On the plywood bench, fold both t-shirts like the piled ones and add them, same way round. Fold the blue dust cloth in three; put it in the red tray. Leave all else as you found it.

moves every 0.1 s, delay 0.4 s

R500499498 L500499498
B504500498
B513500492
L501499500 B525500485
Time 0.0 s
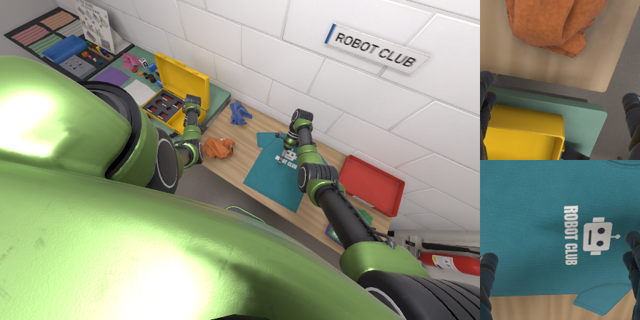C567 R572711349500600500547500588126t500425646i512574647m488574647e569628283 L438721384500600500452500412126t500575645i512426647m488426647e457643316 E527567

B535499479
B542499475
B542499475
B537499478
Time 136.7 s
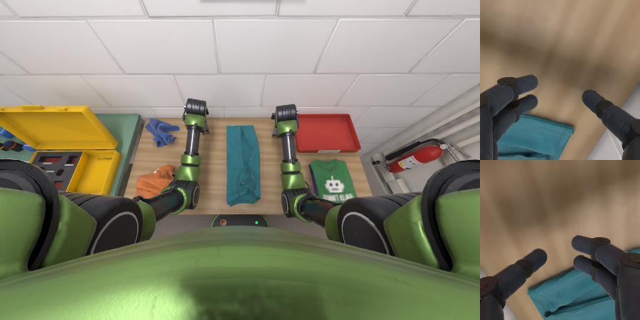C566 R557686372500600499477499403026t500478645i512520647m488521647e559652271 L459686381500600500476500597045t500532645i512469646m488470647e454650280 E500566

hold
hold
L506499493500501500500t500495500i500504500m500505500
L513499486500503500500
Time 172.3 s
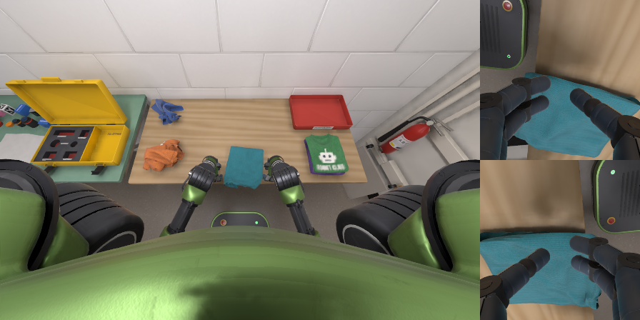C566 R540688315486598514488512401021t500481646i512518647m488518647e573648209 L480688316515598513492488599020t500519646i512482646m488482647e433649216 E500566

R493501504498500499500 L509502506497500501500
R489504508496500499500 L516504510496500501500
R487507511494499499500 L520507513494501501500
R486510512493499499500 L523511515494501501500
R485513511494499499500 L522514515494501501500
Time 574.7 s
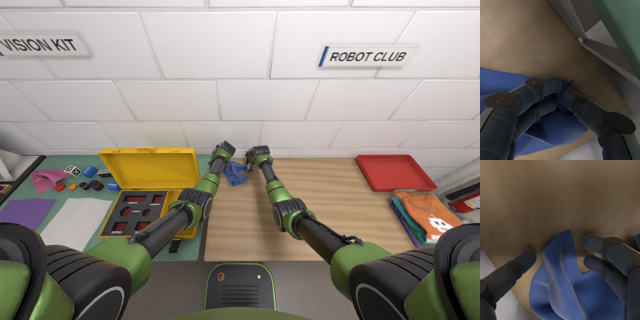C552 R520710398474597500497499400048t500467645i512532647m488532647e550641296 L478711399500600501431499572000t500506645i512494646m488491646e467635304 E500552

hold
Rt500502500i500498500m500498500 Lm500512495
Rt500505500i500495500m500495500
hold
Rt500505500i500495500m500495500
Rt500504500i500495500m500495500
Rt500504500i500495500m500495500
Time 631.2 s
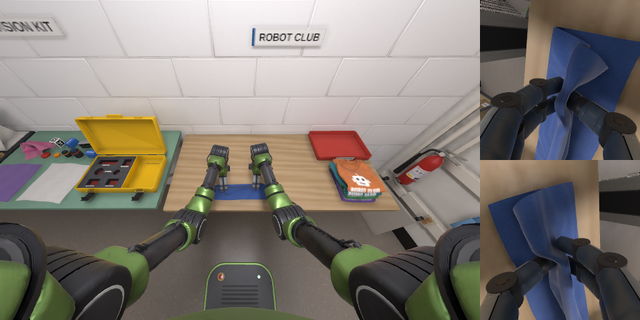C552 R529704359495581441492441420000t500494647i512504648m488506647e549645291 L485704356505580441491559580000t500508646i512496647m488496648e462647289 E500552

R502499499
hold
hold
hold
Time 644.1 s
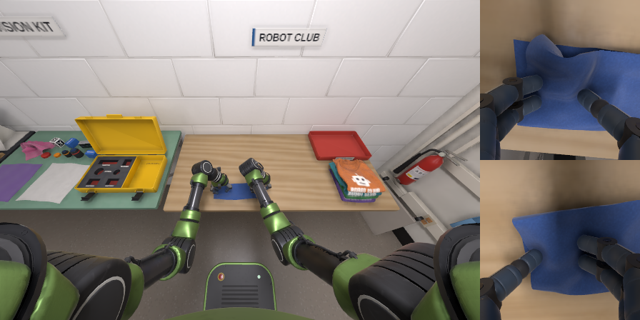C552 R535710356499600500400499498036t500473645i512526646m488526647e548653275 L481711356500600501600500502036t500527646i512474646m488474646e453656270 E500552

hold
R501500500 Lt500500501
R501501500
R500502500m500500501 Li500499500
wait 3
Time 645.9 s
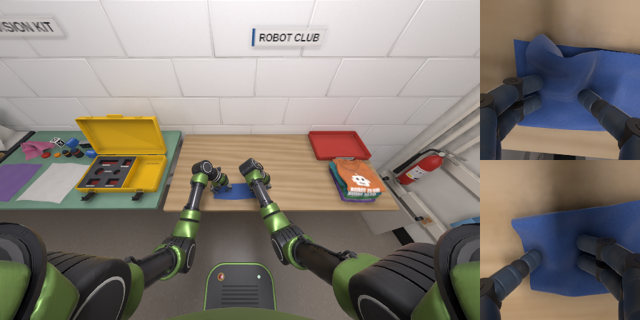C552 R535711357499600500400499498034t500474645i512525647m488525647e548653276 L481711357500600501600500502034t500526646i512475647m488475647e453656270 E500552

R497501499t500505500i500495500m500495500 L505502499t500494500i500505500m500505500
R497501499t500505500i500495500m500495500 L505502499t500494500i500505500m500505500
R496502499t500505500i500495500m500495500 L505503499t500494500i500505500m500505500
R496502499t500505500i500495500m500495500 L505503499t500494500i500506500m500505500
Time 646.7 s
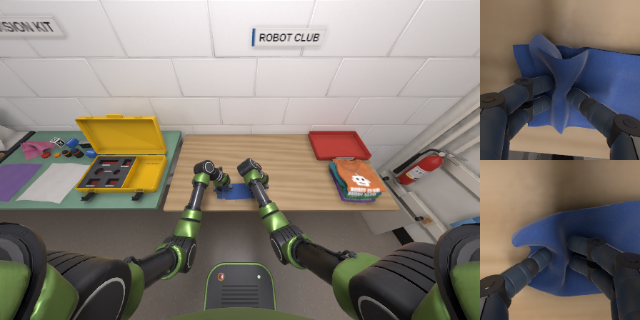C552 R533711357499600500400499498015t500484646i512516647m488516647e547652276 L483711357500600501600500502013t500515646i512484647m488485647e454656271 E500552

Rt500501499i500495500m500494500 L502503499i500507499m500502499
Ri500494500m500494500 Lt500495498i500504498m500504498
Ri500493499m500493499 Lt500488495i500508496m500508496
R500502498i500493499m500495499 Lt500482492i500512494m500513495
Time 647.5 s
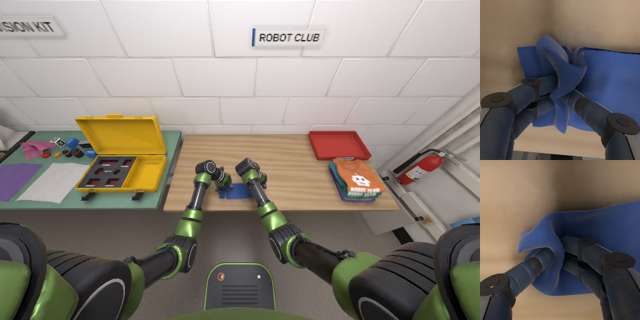C552 R531711357499600500400499498005t500486647i512508648m488507648e546652277 L485711357500600501600500502003t500509646i512489647m488489647e454656271 E500552

hold
hold
hold
hold
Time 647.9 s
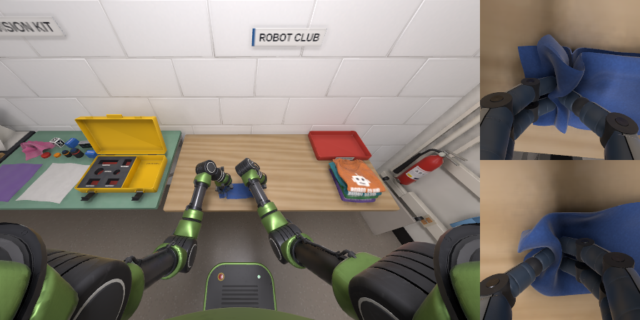C552 R531711357499600500400499498001t500487646i512506646m488505646e546652276 L485711357500600501600500502000t500507645i512490647m488490646e454656271 E500552

R501499499 L500500498
R501496499 L500497498
R501492499 L500493499
R500489498 L500490499
R500487498 L500487499
R500486499 L500486499499500499500
R500486499500500499500 L500486499
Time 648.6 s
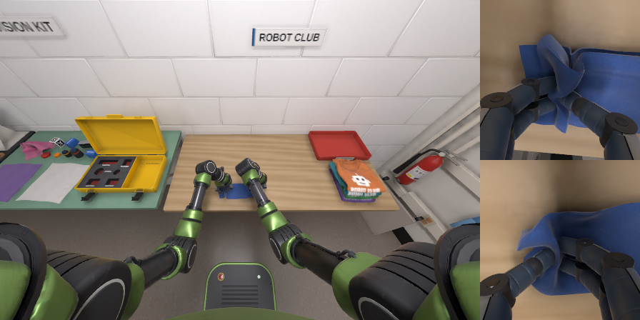C552 R531710356499600500400499498001t500488645i512506646m488505646e546652276 L485710356500600501600500502000t500506644i512490647m488490646e454656270 E500552

R500486499 L500486499
R500489499 L500489499
R500491499 L501491499
hold
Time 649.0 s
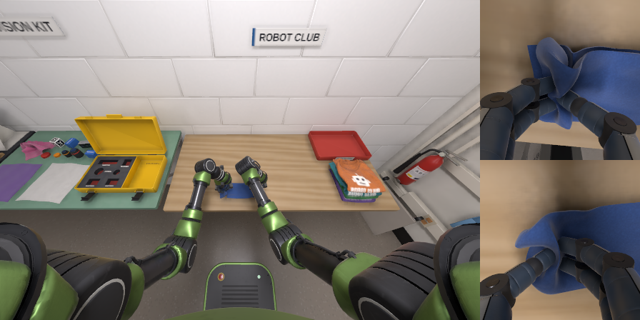C552 R531706356500600500400500498000t500488645i512506646m488505646e546652276 L485707356500600500600500502000t500505644i512490647m488491646e454656270 E500552

hold
hold
hold
R501494500501499500500 L500494500501500500500
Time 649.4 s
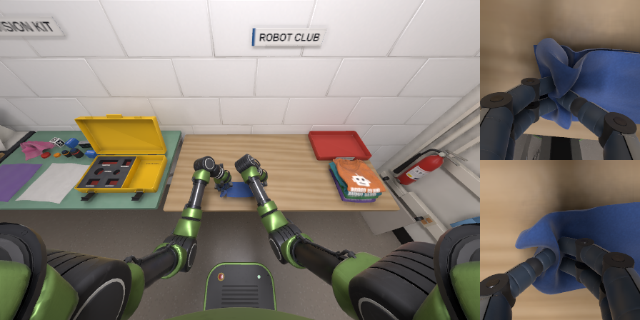C552 R531703356500600499400500498000t500488645i512506646m488505646e546652276 L485703356501600499600499502000t500505644i512490647m488491646e454656271 E500552

R501489501503499500500 L500488501502500500500
R502482503504500500500 L501481503504500501500
R502477505505500500500 L502476505504500501500
R503474507505500500500 L503474508505500501500
R504473510504500501500 L504473510504500500500
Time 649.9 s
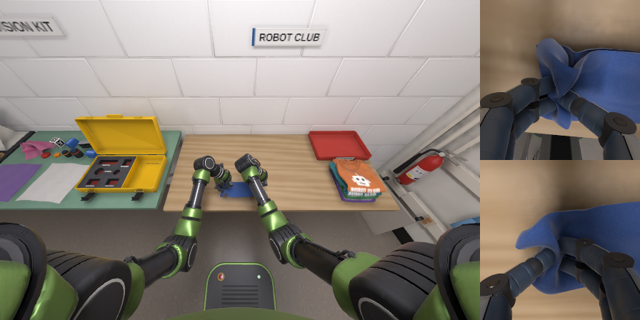C552 R531702356500600500400500498000t500488645i512506646m488505646e546652276 L485702356501600500600499502000t500505644i512490647m488491646e454656271 E500552

R505474512503500500500 L504474513503500500500
R505475515 L505475515502500500500
R506478517501500500500 L505478518
R506480520 L506480519
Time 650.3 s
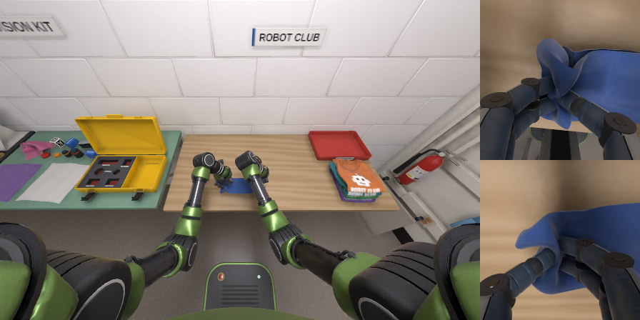C552 R532695358500600505400500497000t500488645i512506646m488505646e546652276 L486695359500600505600500502000t500505644i512490647m488491646e455656271 E500552

R507483522 L507482521
R507484523 L507483523
R507486524 L507486525
R507488524 L507488524
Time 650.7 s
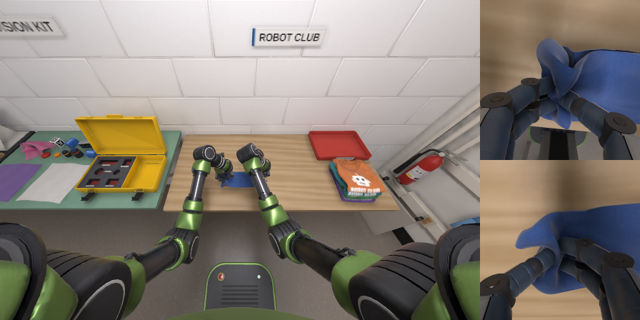C552 R534687364500600507400500497000t500488645i512506646m488505646e546651279 L488687364500600507600500502000t500505644i512490647m488491646e456654276 E500552

R506490521 L507491521
R505493516 L505494516
L503496509
hold
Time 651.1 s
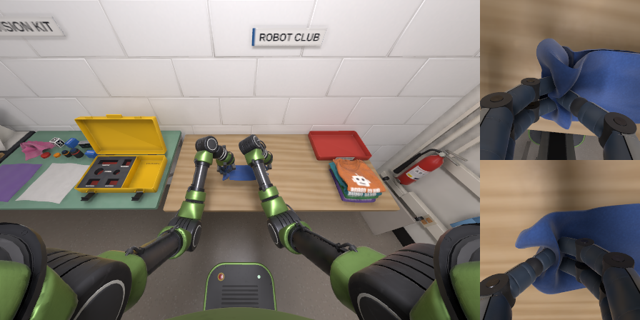C552 R536682371500600507400500497000t500488645i512506646m488505646e545647286 L490682372500600507600500502000t500505644i512490647m488491646e457650284 E500552

hold
R500499499
hold
hold
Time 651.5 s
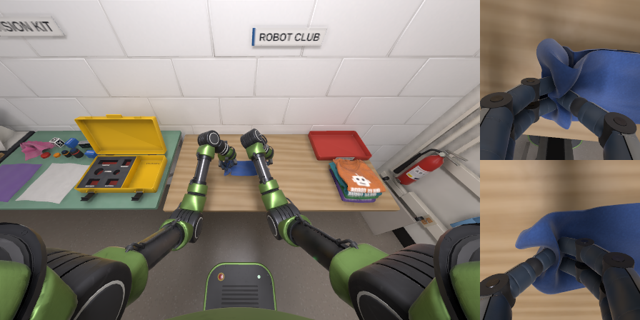C552 R537680376500600507400500497000t500488645i512506646m488505646e545644291 L492680377500600507600500502000t500505644i512490647m488491646e459647290 E500552

B501499500
B502495500
B504488500
B507482500
B510476500
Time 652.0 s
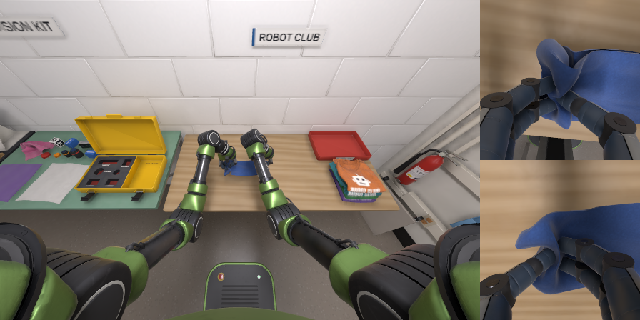C552 R537680377500600507400500497000t500488645i512506646m488505646e545644291 L492680377500600507600500502000t500505644i512490647m488491646e459647290 E500552

B513470500
R502500500 B515464500
B517460500
B519455500
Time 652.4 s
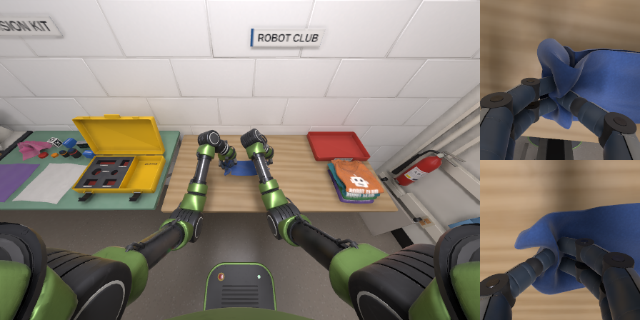C552 R538680377500600507400500497000t500488645i512506646m488505646e547644293 L492680377500600507600500502000t500505644i512490647m488491646e462647292 E500552

B521450500
B522446500
B524442500
B525439500
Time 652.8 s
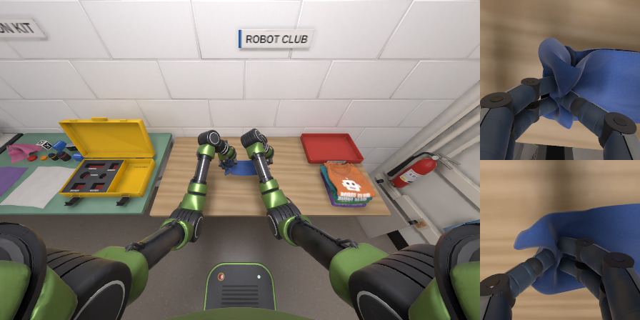C552 R538680377500600507400500497000t500488645i512506646m488505646e545644292 L492680377500600507600500502000t500505644i512490647m488491646e459647290 E500552

B527436500
B527434500
B528432500
B529431500
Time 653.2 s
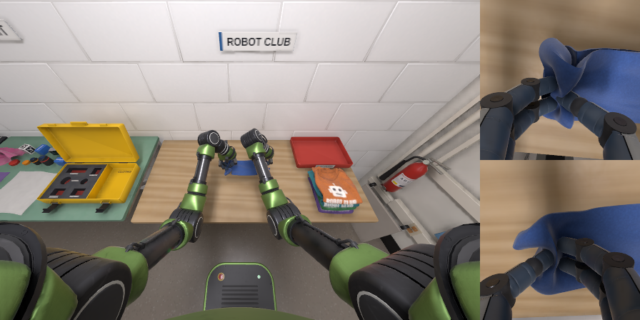C552 R538680377500600507400500497000t500488645i512506646m488505646e549644293 L492680377500600507600500502000t500505644i512490647m488491646e463647292 E500552

B529430500
B529430500
B529431500
B529432500
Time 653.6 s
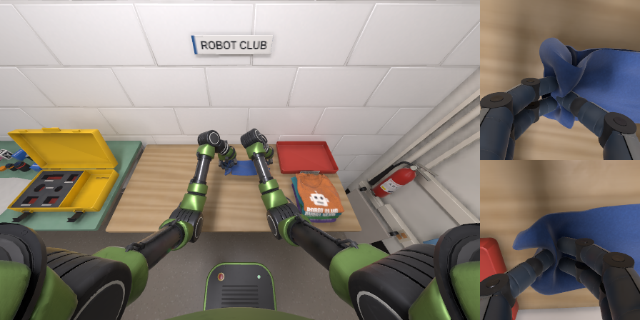C552 R538680377500600507400500497000t500488645i512506646m488505646e549644293 L492680377500600507600500502000t500505644i512490647m488491646e463647292 E500552

B527433500
B526435500
B525438500
B525442500
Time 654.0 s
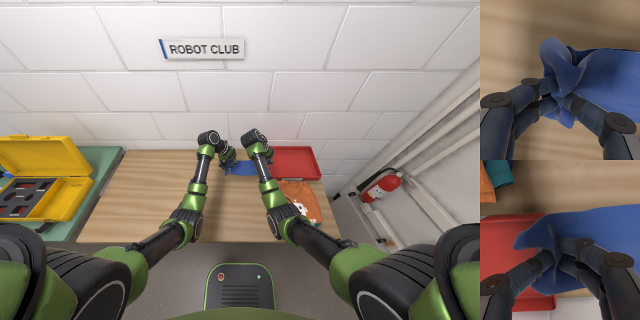C552 R537680377500600507400500497000t500488645i512506646m488505646e548644293 L492680377500600507600500502000t500505644i512490647m488491646e462647292 E500552

B523445500
B521449500
B519454500
B517459500
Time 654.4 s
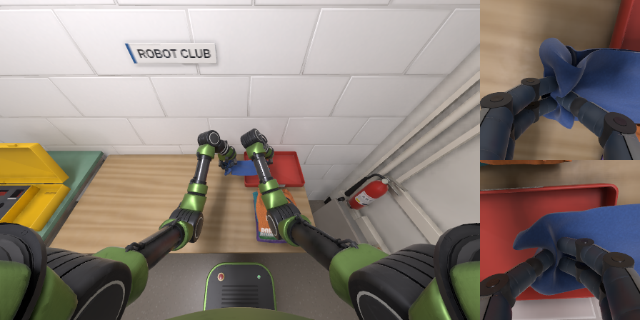C552 R537680377500600507400500497000t500488645i512506646m488505646e547644293 L491680377500600507600500502000t500505644i512490647m488491646e461647291 E500552

B515464500
B513469500
B511475500
B508481500
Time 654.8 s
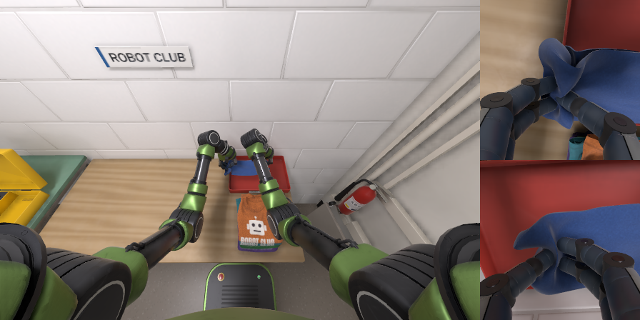C552 R537680377500600507400500497000t500488645i512506646m488505646e544644291 L491680377500600507600500502000t500505644i512490647m488491646e458647290 E500552

B505488500
B502494500
hold
hold
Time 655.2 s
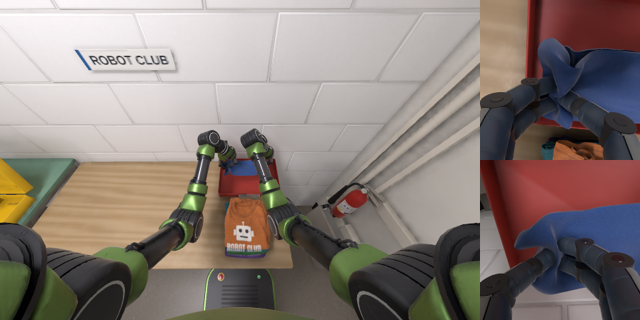C552 R537680377500600507400500497000t500488645i512506646m488505646e544644291 L491680377500600507600500502000t500505644i512490647m488491646e458647290 E500552

hold
hold
hold
hold
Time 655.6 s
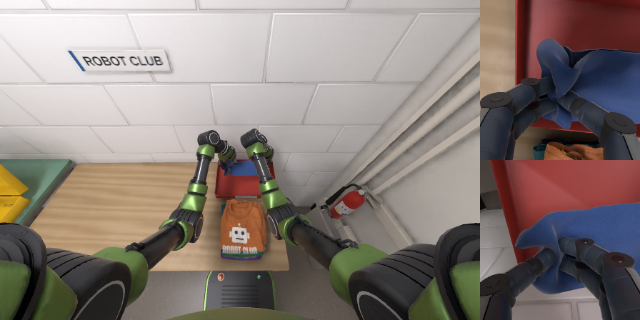C552 R537680377500600507400500497000t500488645i512506646m488505646e544644291 L491680377500600507600500502000t500505644i512490647m488491646e458647290 E500552

hold
hold
R500503499 L500503499
R501507499 L501507499
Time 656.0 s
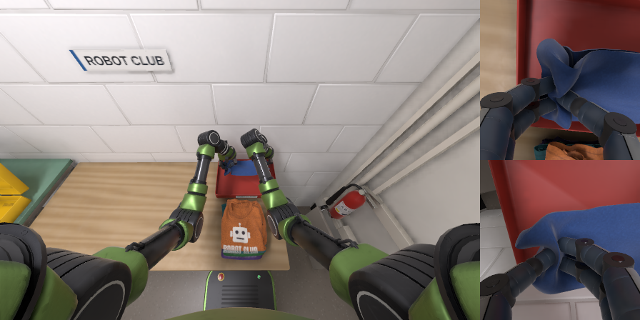C552 R537680377500600507400500497000t500488645i512506646m488505646e545644291 L492680377500600507600500502000t500505644i512490647m488491646e459647290 E500552

R503513499499501500500 L502513499499500500500
R504517499 L503517499
R503519499498501500500 L504519499499501500500
R503520499 L503520499499501500500
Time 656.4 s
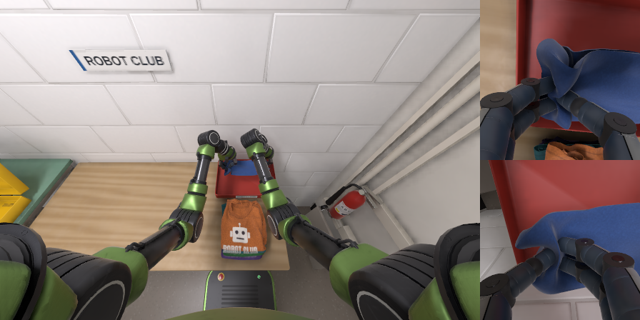C552 R537680377500600507400500497000t500488645i512506646m488505646e545644291 L492680377500600507600500502000t500505644i512490647m488491646e459647290 E500552

R502520499 L503521499499501500500
R502521499499500500500 L502521499
R501521499498500500500 L501521499499500500500
R501521499 L501521499499500500500
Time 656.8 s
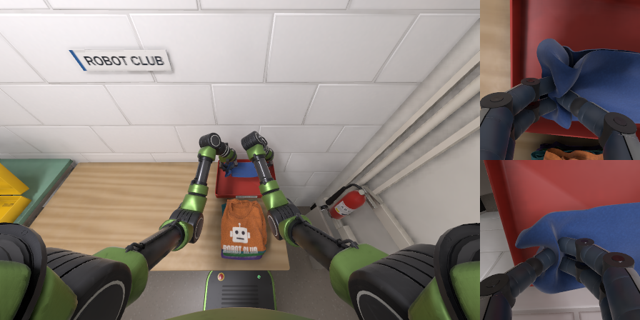C552 R538685377500600506400500498000t500488645i512506646m488505646e545644291 L492685377500600506600500502000t500505644i512490647m488491646e459647290 E500552

R501520499 L500520499498500500500
R501521499499500500500 L500520500
R500521499 L500520499499500500500
R500521499498500500500 L500521499499500500500
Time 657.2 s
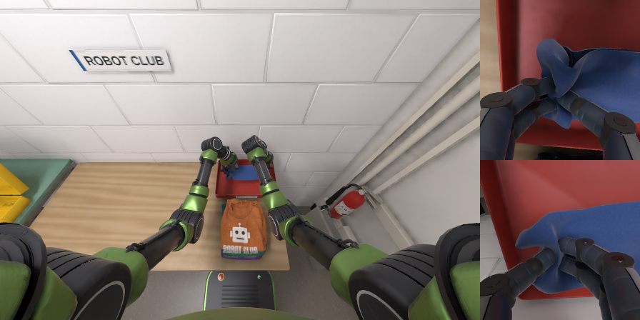C552 R539693377500600504400500498000t500488645i512506646m488505646e546644291 L493693377500600504600500501000t500505644i512490647m488491646e459647290 E500552

R500520499 L500521499499500500500
R500520499 L500520499498500500500
R500517499499501500500 L500517499
R500512499 L500513499
